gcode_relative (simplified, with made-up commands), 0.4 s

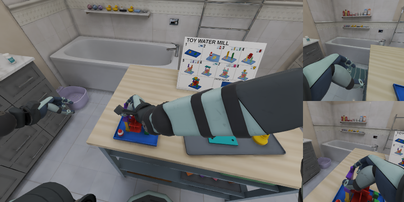R 405 181 169, 3 72 -69, 100 2 6, 23, tips 13 14 104, 12 62 105, 5 37 63, -9 34 55. L 379 407 151, 47 -57 -67, -77 -64 1, 26, tips 13 -12 105, 13 -66 105, 5 -36 62, -9 -34 55. Base. Head 12 48. Camera 129 18 549, 65 14 -74, 21 -98 0

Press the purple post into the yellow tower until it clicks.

T1 G91 G1 X-4.3 Y-0.1 Z-0.2 A0.0 B0.0 C0.0 S23.1
T1 M100 (index) 0.0 1.2 -0.3
T2 G91 G1 X0.0 Y0.0 Z0.0 A0.0 B0.0 C0.0 S26.0
